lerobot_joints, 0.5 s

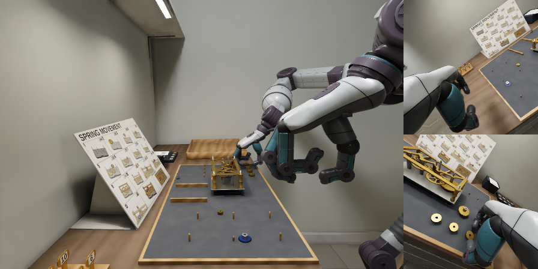R joints 127 63 -125 130 -145 62 -89, 616 -247 23, -1 0 -100, 100 -7 -1, 20, tips 24 30 133, 25 87 135, 9 54 93. L joints 145 88 -114 118 75 -59 28, 637 474 210, 0 0 -100, -100 9 0, 19, tips 24 -31 133, 25 -86 135, 8 -54 93. Torso joints 427. Base. Camera 794 851 357, 3 -99 -16, -100 -2 -3
{"right_j1.pos": 127.1, "right_j2.pos": 62.5, "right_j3.pos": -124.5, "right_j4.pos": 129.5, "right_j5.pos": -144.7, "right_j6.pos": 61.7, "right_j7.pos": -89.1, "right_grip.pos": 17, "right_thumb_x.pos": 24.1, "right_thumb_y.pos": 29.6, "right_thumb_z.pos": 133.2, "right_index_x.pos": 25.1, "right_index_y.pos": 86.6, "right_index_z.pos": 135.2, "right_middle_x.pos": 8.8, "right_middle_y.pos": 54.1, "right_middle_z.pos": 93.0, "left_j1.pos": 144.6, "left_j2.pos": 88.5, "left_j3.pos": -113.8, "left_j4.pos": 117.9, "left_j5.pos": 75.0, "left_j6.pos": -58.9, "left_j7.pos": 28.5, "left_grip.pos": 16, "left_thumb_x.pos": 23.9, "left_thumb_y.pos": -30.8, "left_thumb_z.pos": 133.3, "left_index_x.pos": 25.3, "left_index_y.pos": -85.7, "left_index_z.pos": 135.0, "left_middle_x.pos": 8.0, "left_middle_y.pos": -54.1, "left_middle_z.pos": 92.7, "t1.pos": 427.1, "forward.pos": 0.0, "left.pos": 0.0, "turn_left.pos": 0.0}

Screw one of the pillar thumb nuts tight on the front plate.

{"right_j1.pos": 122.7, "right_j2.pos": 62.9, "right_j3.pos": -121.5, "right_j4.pos": 128.8, "right_j5.pos": -146.6, "right_j6.pos": 61.8, "right_j7.pos": -89.7, "right_grip.pos": 18, "right_thumb_x.pos": 24.1, "right_thumb_y.pos": 29.2, "right_thumb_z.pos": 133.0, "right_index_x.pos": 25.0, "right_index_y.pos": 86.7, "right_index_z.pos": 135.2, "right_middle_x.pos": 8.3, "right_middle_y.pos": 54.1, "right_middle_z.pos": 92.9, "left_j1.pos": 144.6, "left_j2.pos": 88.5, "left_j3.pos": -113.7, "left_j4.pos": 117.9, "left_j5.pos": 75.1, "left_j6.pos": -58.9, "left_j7.pos": 28.4, "left_grip.pos": 16, "left_thumb_x.pos": 24.0, "left_thumb_y.pos": -30.6, "left_thumb_z.pos": 133.3, "left_index_x.pos": 25.6, "left_index_y.pos": -85.7, "left_index_z.pos": 134.8, "left_middle_x.pos": 8.0, "left_middle_y.pos": -54.1, "left_middle_z.pos": 92.9, "t1.pos": 426.9, "forward.pos": 0.0, "left.pos": 0.1, "turn_left.pos": 0.0}
